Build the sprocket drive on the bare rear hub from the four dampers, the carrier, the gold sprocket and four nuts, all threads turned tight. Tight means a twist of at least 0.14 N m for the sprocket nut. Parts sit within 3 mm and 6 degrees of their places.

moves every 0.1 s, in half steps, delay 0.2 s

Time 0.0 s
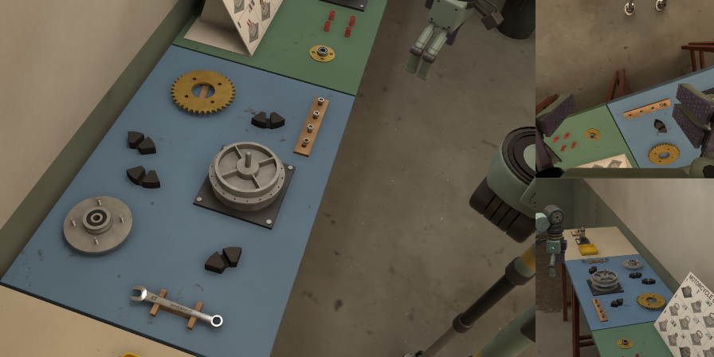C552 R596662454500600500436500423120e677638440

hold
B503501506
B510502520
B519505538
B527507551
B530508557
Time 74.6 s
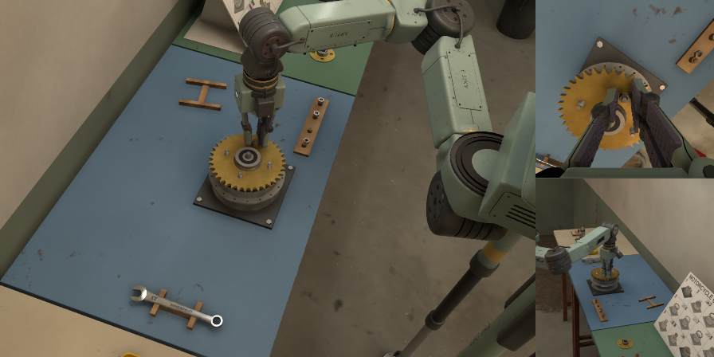C552 R512700431500600500590500544018e596652462

R504500501501608499500
R506500500500614500500e510466490
R504500499500612500500
R504500499500594500505
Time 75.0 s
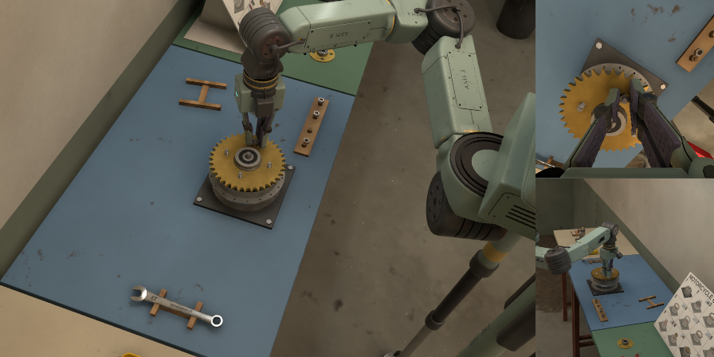C552 R513700432500600500600500503013e598646461

R501498499500520500500
R497500500500438500500
R494500500499392499500
R493500501500384500500
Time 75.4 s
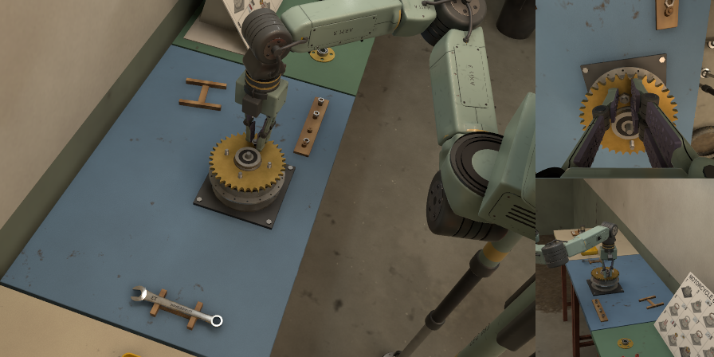C552 R513700431500600500594500466018e599644460

R494500500500396500500e486542511
R497500500500416500500
R499500499500448500500
hold
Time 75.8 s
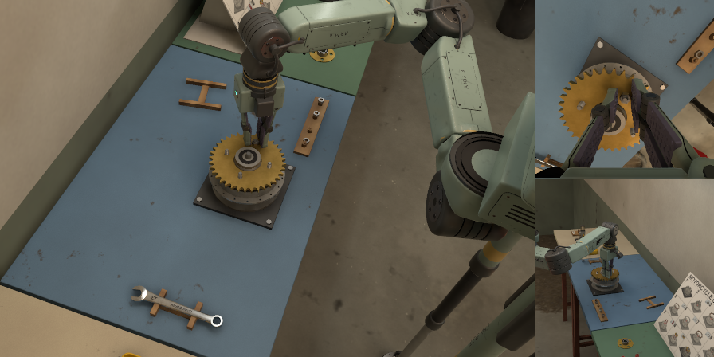C552 R512700431500600500591500541018e596652462

hold
hold
R501500501500538500491
R503500503500576500500
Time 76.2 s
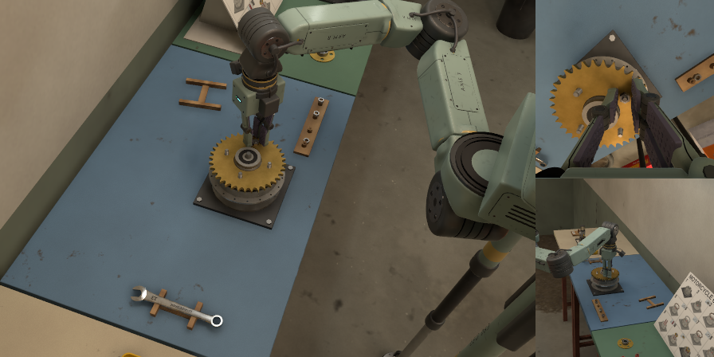C552 R512700431500600500584500554018e596653463

R504500501500600500500
R506500500500608500500
R504500499500610500500
R504500499500596500504e507470490
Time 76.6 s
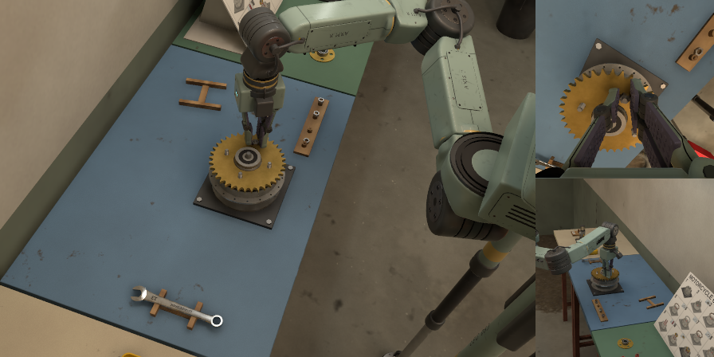C552 R513700432500600500600500503014e598646461

R501500499500518500500
R497500500499436499500
R494500500500392500500
R494500500500384500500
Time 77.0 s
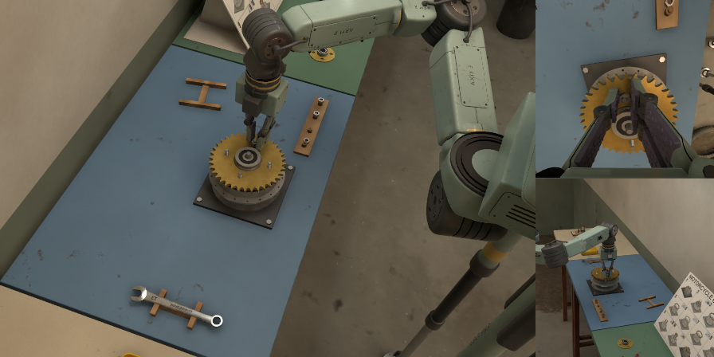C552 R513700431500600500594500466018e599645460

R496500499500386500500
R494500500500406500491e486536509
R499500501500482500500
R504502501501562499500
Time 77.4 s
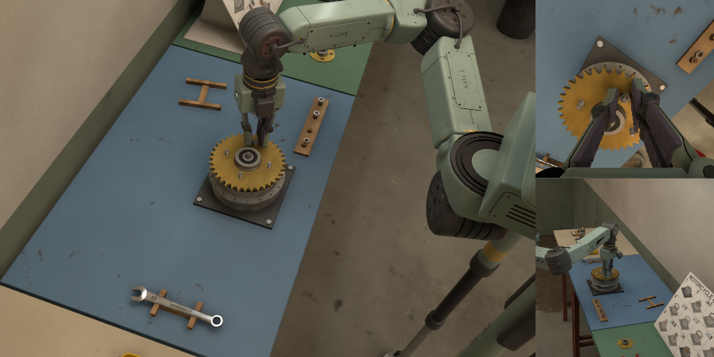C552 R512700431500600499590500544018e596652462

R504500501503608500500
R506500500500616500500
R506500500500616500496
R504500499500594500510e510470490
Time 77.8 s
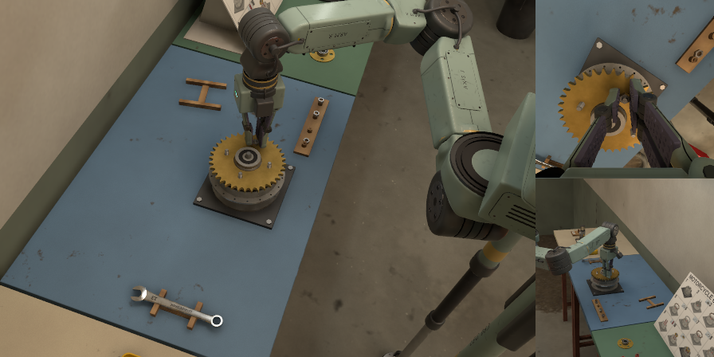C552 R513700432500600500600500503013e598646461

R501500499500518500506
R497500500500436500500
R493500501500394500500
R494500500500384500500
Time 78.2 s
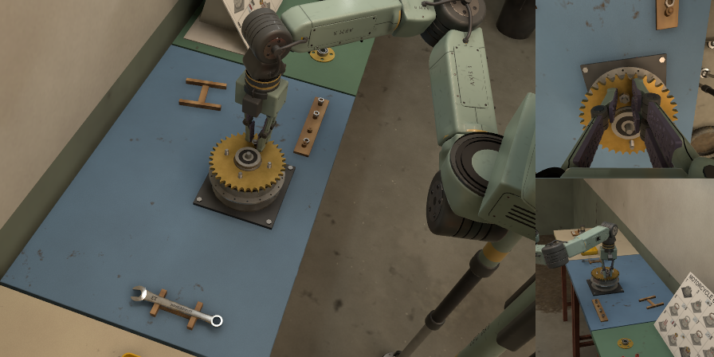C552 R513700431500600500594500467018e599645460

R496502499500386500500e482542510
R496500499500406500490
R499500499500480500500
R503500503501562499500
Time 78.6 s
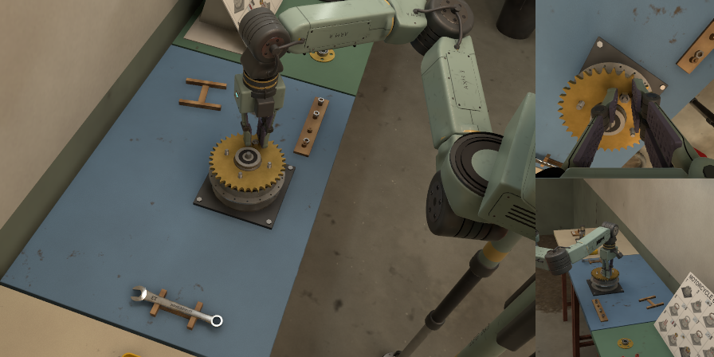C552 R512700431500600500590500544018e596653463

R504500501500606500500
R504500501500616500500e513464490
R506500500500612500500
R504500499501594499510
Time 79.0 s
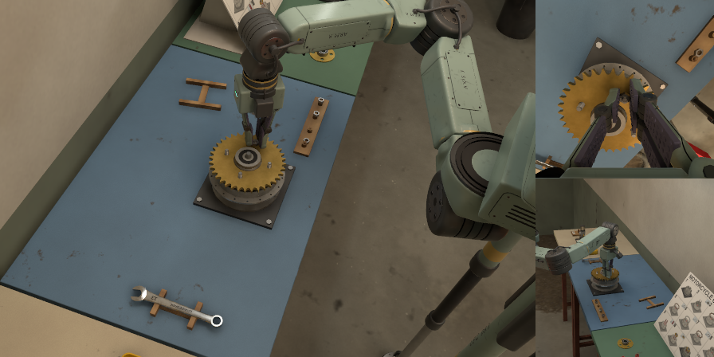C552 R513700432500600499600500504013e598647461

R500500500501518499506
R497500500500438500500
R496500501499392501500e487544513
R496500501500384500500
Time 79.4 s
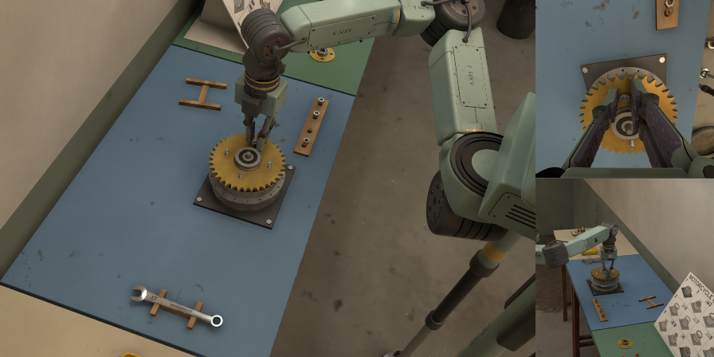C552 R513700431500600500594500467019e598644460

R496500499500388500500
R496500499500406500490
R499500499500482500500
R501500501500564500500e504484496
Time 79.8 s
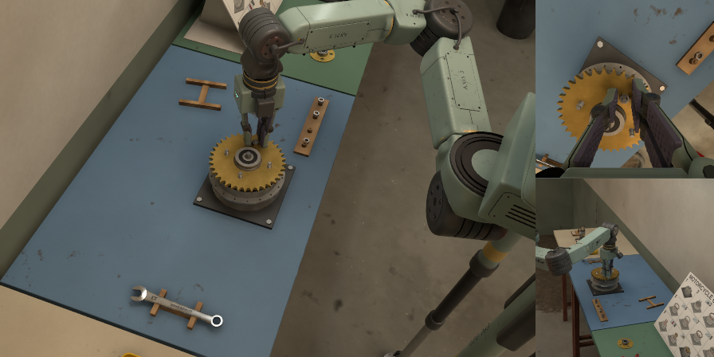C552 R512700431500600500590500545018e596652462

R504500501500608500500
R504500501500616500500
R506500500501612499500
R504500499501596499510
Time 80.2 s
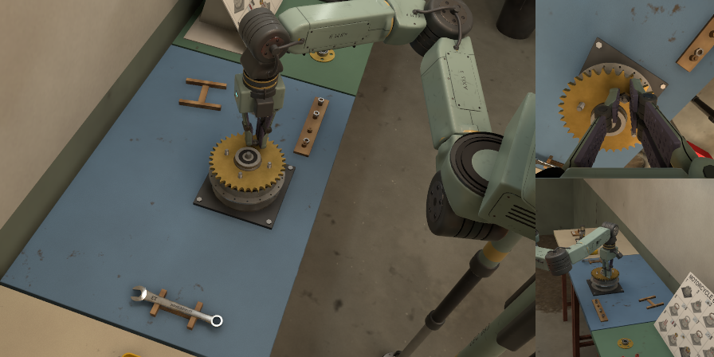C552 R513700432500600499600500504013e598647461

R500500500500518500506e500500500
R499500501500436500500
R496500501500392500500
R494500500500386500500
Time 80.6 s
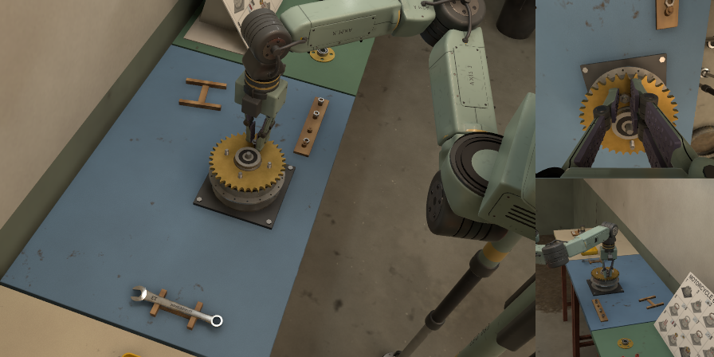C552 R513700431500600499594500467019e599646461

R496500499500388500500
R496500499500404500490
R499500499500482500500e493510501
R501502501500564500500
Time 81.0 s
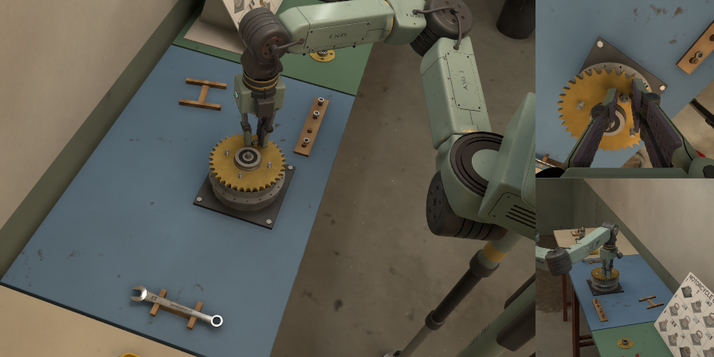C552 R512700432500600500590500544018e596652462

R504500501500608500500
R504500501501614499500
R506500500501612499500
R504500499500594500510e510470490
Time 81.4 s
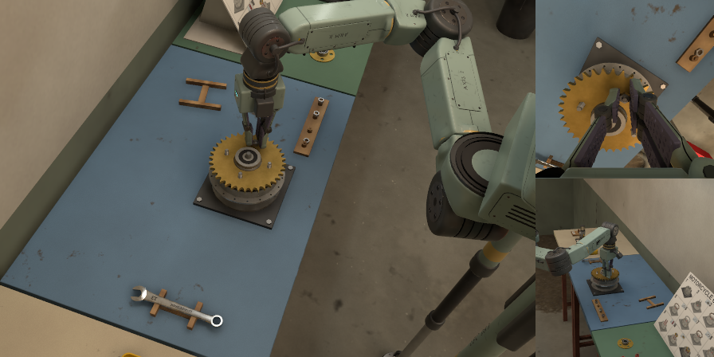C552 R513700432500600499600500503013e598647461

R500500500500520500506
R499500501500436500500
R496500501500392500500
R494500500500384500500
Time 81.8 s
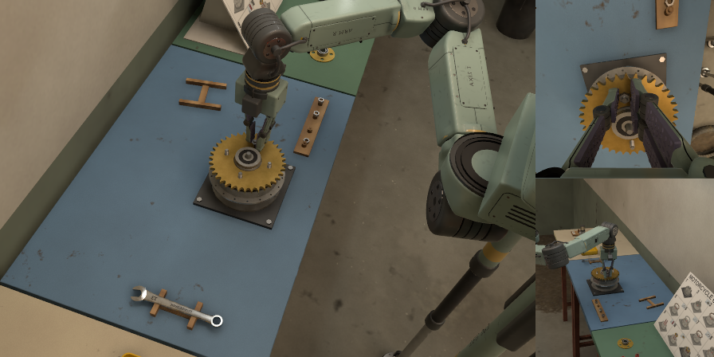C552 R513700432500600500594500466019e599645461

R496502499500396500500
R496500499500414500500e485532507
R497500500500450500500
R500500500500482500500
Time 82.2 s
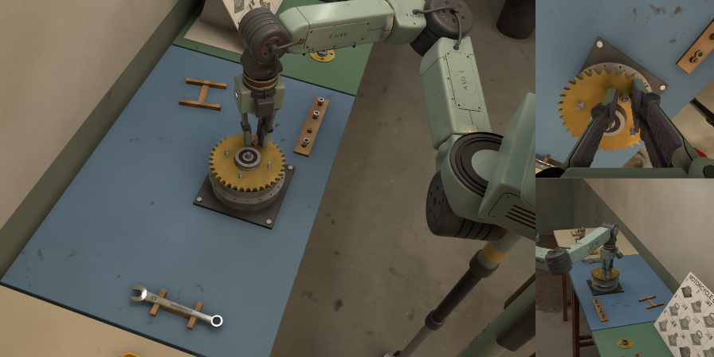C552 R512700432500600500591500541019e596652463

R500500500
hold
R500500500500508500490
R501500501500538500500
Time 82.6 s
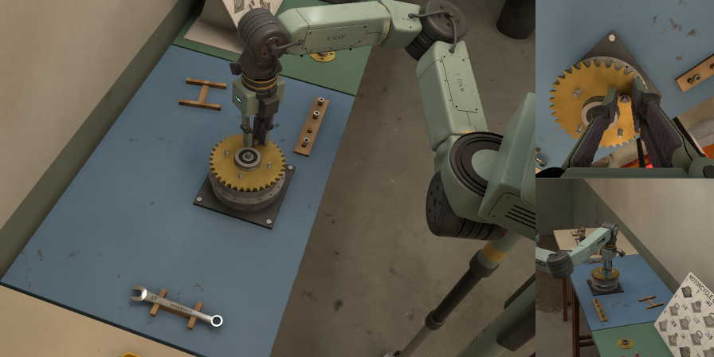C552 R512700431500600499584500555019e596653463

R504500501500572500500
R504500501500598500500
R506500500501610499500
R504500499501610499500e510464490
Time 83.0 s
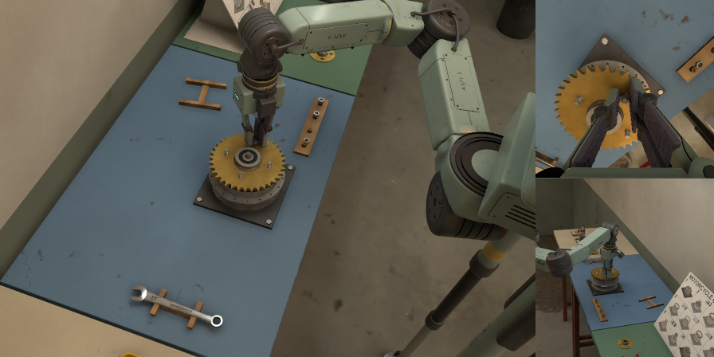C552 R512700432500600499598500522013e598649462

R504500499500594500510
R501500499500516500506
R499500501500438500500
R493500501500394500500
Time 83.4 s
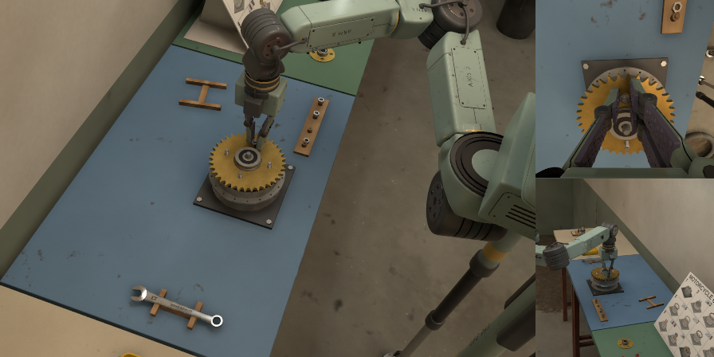C552 R513700432500600500590500456017e599644460

R493500501500384500500
R496500499500386500500e485540510
R497500497500402500490
R499502499500480500500
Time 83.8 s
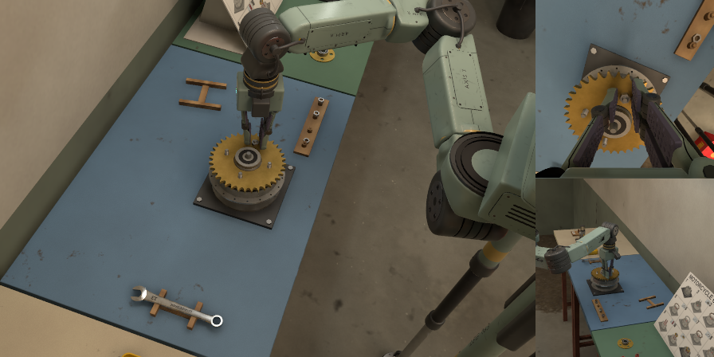C552 R512700432500600500597500526019e597651462

R501502501501564499500
R504500501500608500500
R504500501500614500500e514466491
R506500500500612500500
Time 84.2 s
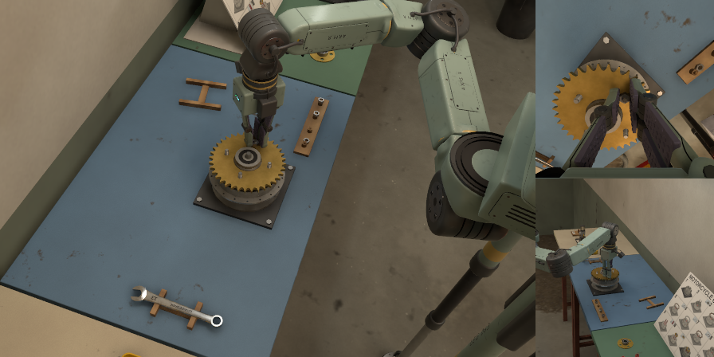C552 R512700432500600500597500524013e597649462

R504500499501596499510
R500500500501520499506
R499500501500438500500
R496500501500392500500e489546514
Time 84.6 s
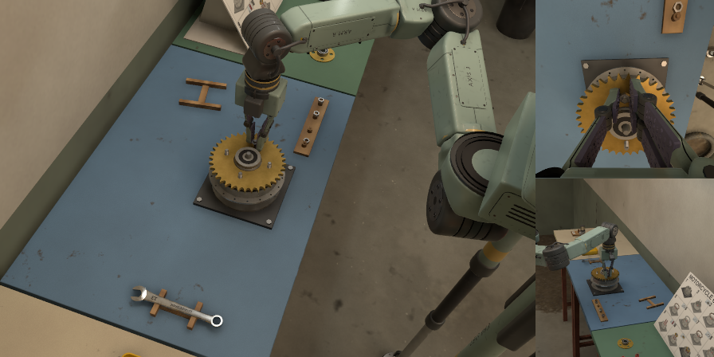C552 R513700431500600500589500455015e599643460

R494500500500386500500
R493500499500386500500
R496500499500404500490
R500500500500482500500
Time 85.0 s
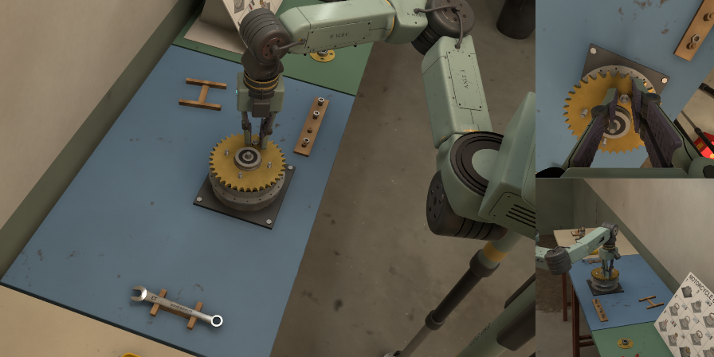C552 R512700432500600500596500527019e596652462

R504500501500564500500
R504500501500608500500
R506500500500614500500e513466490
R506500500500612500500
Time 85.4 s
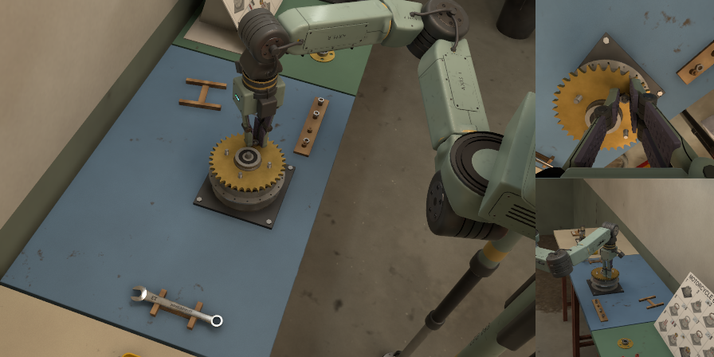C552 R512700432500600500597500524013e597649462

R504500499501594499510
R501500499501518499506
R497500500500436500500
R494500503499392499500e486546514
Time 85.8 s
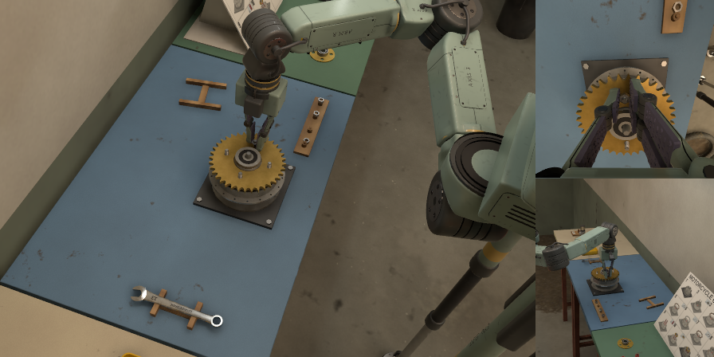C552 R513700431500600500589500455017e599643460

R494500500500386500500
R496500499500386500500
R496500499500406500490
R499500501500484500500
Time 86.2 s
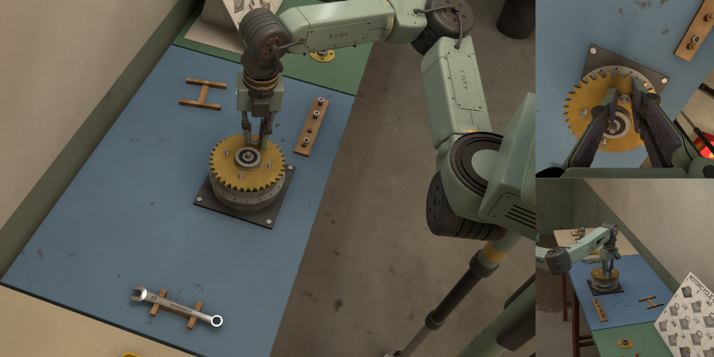C552 R512700432500600500596500527019e596652462

R501502501500564500500
R504500501500608500500
R506500500500616500500e511468491
R506500500500614500500
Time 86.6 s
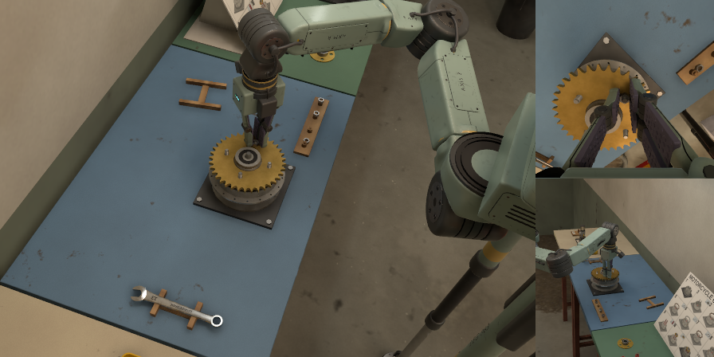C552 R512700432500600500597500525013e597649462

R504500499500594500510
R501500499501518499506
R497500500501436499500
R493500501500394500500
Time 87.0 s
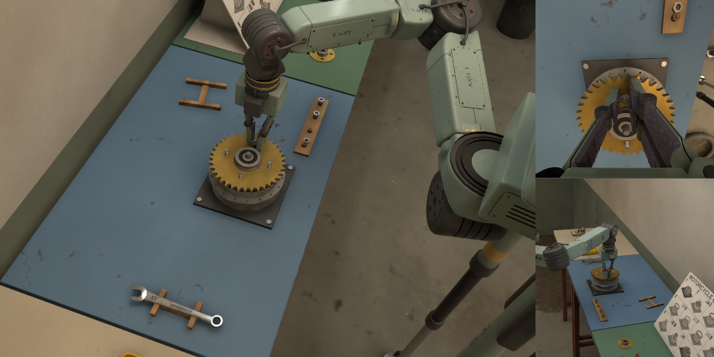C552 R513700431500600500589500455014e599644460

R494500500500384500500e487546513
R496500499500386500500
R496500499500406500487
R499500501500480500500
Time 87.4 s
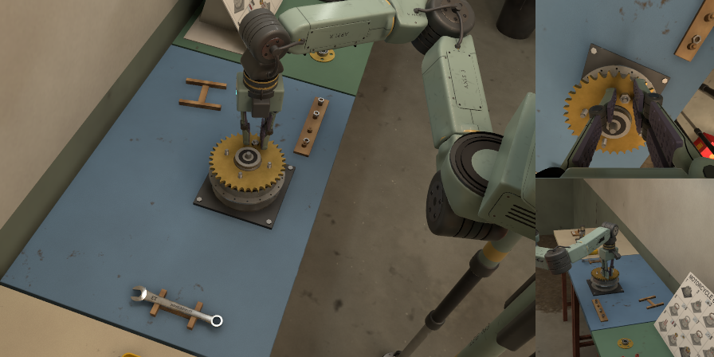C552 R512700432500600500596500526019e596652462

R504500501500564500500
R506500500500608500500
R506500500500616500500
R504500499500614500496e510466490
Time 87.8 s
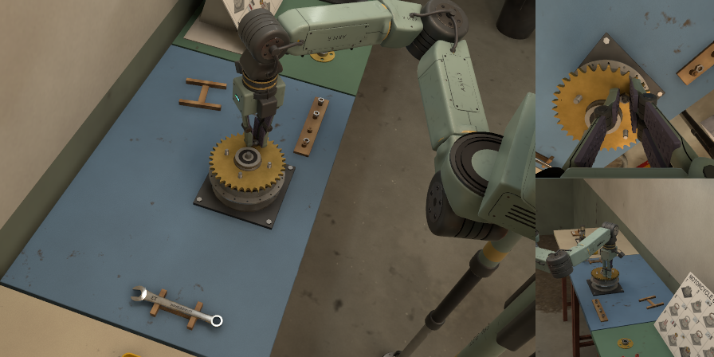C552 R512700432500600500597500524013e597650462

R504500499499594499510
R501500499499518499506
R497500500500436500500
R494500500500392500500
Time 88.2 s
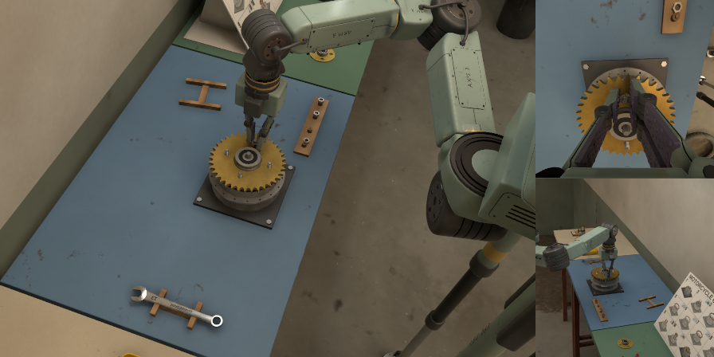C552 R513700431500600499589500455015e599645460

R494500500500388500500
R494500500500396500500
R497500500500416500500e487532507
R499500499500450500500
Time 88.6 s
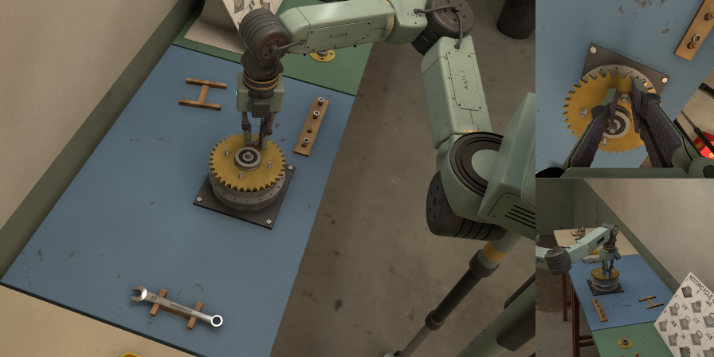C552 R512700432500600500597500526019e596652462

hold
R500500500
R500500500500500500500
hold
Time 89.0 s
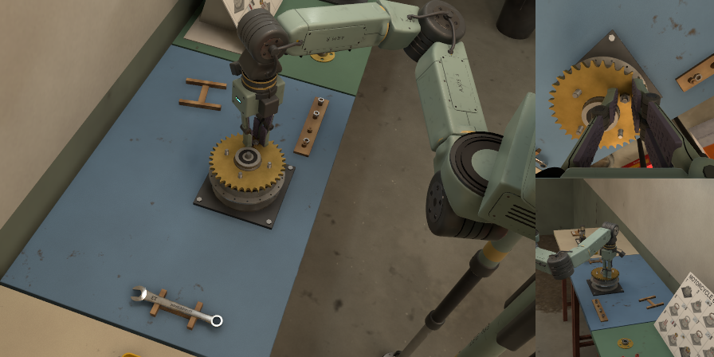C552 R512700431500600500584500554019e595654463

R500500500500506500490
R501500501500536500500
R503500503500572500500
R504500501500598500500
R506500500501612499500
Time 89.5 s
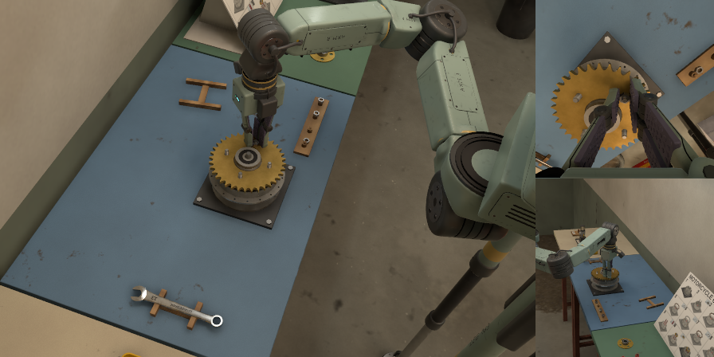C552 R512700432500600499595500532013e596652462

R506500500501612499500
R504500499500592500510e508472491
R500500500500518500506
R499500501500438500500
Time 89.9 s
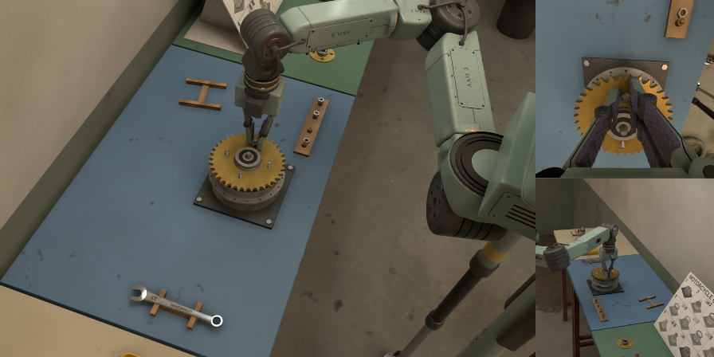C552 R513700431500600500591500459013e599645460

R496500501500394500500
R494500500500384500500
R493500499500386500500e485540510
R496500499500406500490
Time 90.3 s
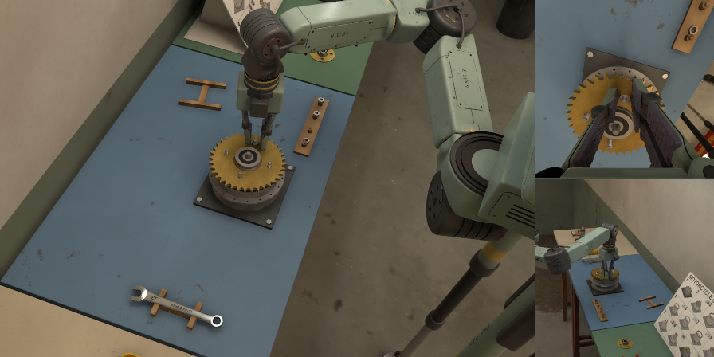C552 R513700432500600499599500517019e597650462

R500502500500482500500
R503500500500564500500
R506500500500608500500
R506500500501616499500e511466491
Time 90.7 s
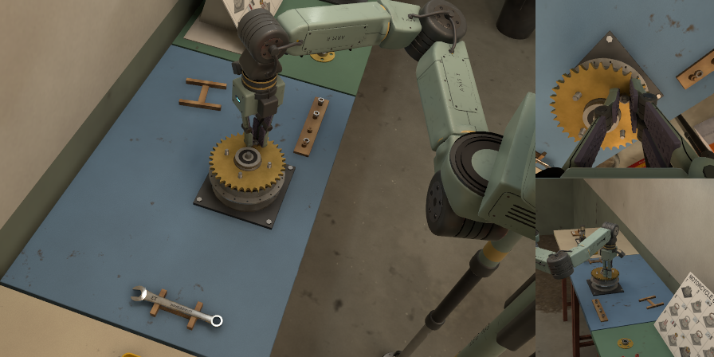C552 R512700432500600499594500534013e596652463

R504500499501612499500
R504500499500596500510
R501500499500518500506
R497500500500438500500
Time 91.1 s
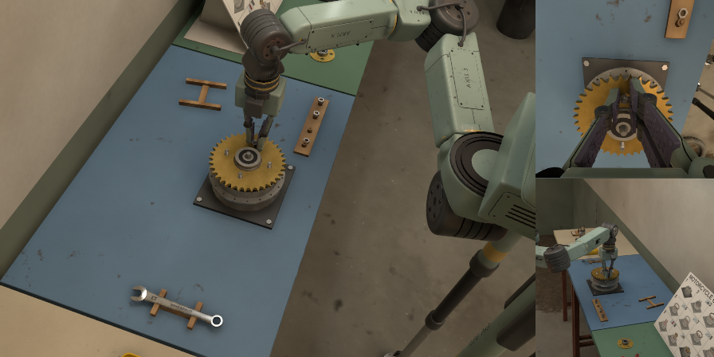C552 R513700432500600500591500459014e599645461

R493500501500392500500
R494500500500386500500e486542511
R496500499500388500500
R496500499500404500490
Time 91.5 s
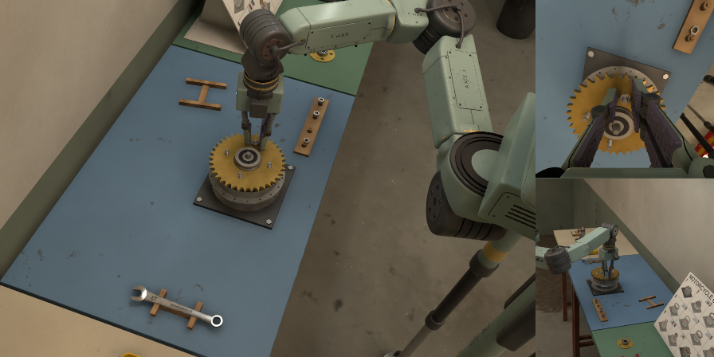C552 R512700432500600500599500517019e597651462

R499500501500478500500
R503500503500564500500
R504500501500608500500
R506500500501616499500e511466491
